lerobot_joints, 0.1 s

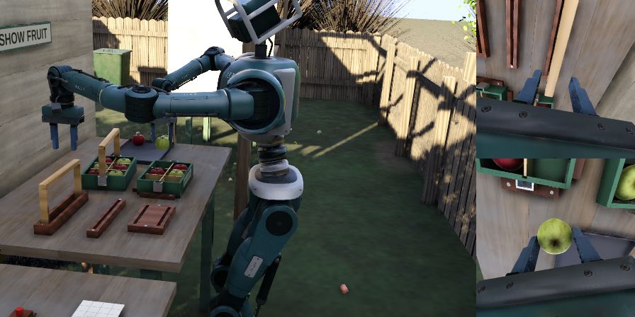R joints 104 65 -118 119 -92 74 -53, 382 -284 118, -1 0 -100, 96 29 -1, 55. L joints 89 21 -80 55 83 -98 -62, 605 173 216, 0 0 -100, 99 -11 0, 46. Torso joints 452. Base. Camera 90 1670 685, 0 -95 -31, -100 -1 5
{"right_j1.pos": 103.7, "right_j2.pos": 64.7, "right_j3.pos": -118.5, "right_j4.pos": 119.1, "right_j5.pos": -92.4, "right_j6.pos": 73.6, "right_j7.pos": -53.5, "right_grip.pos": 50, "left_j1.pos": 89.0, "left_j2.pos": 20.9, "left_j3.pos": -79.6, "left_j4.pos": 55.4, "left_j5.pos": 83.2, "left_j6.pos": -97.8, "left_j7.pos": -62.4, "left_grip.pos": 42, "t1.pos": 452.4, "forward.pos": 0.0, "left.pos": 0.0, "turn_left.pos": 0.0}

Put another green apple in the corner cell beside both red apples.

{"right_j1.pos": 103.8, "right_j2.pos": 56.9, "right_j3.pos": -117.7, "right_j4.pos": 122.1, "right_j5.pos": -91.7, "right_j6.pos": 72.5, "right_j7.pos": -43.2, "right_grip.pos": 48, "left_j1.pos": 88.9, "left_j2.pos": 21.0, "left_j3.pos": -79.6, "left_j4.pos": 55.4, "left_j5.pos": 83.1, "left_j6.pos": -97.6, "left_j7.pos": -62.3, "left_grip.pos": 42, "t1.pos": 454.0, "forward.pos": 0.0, "left.pos": 0.0, "turn_left.pos": 0.0}
